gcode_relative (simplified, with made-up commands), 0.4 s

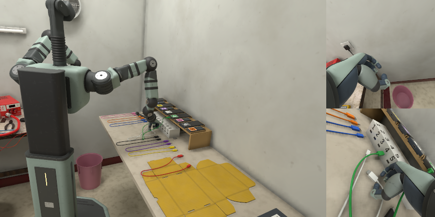R 322 -467 12, 5 10 -99, 84 -54 -1, 15, tips 14 20 91, 14 59 92, 5 36 63, -8 34 55. L 596 134 201, 41 -29 -87, -57 -82 0, 11, tips 15 -23 90, 14 -56 91, 6 -36 62, -8 -34 55. Base. Camera -1002 -581 647, 94 4 -33, 7 -99 8

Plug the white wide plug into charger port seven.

T1 G91 G1 X3.0 Y0.6 Z-8.5 A0.6 B-0.5 C-3.2 S15.2
T2 G91 G1 X0.0 Y0.0 Z0.0 A0.0 B0.0 C0.0 S11.2
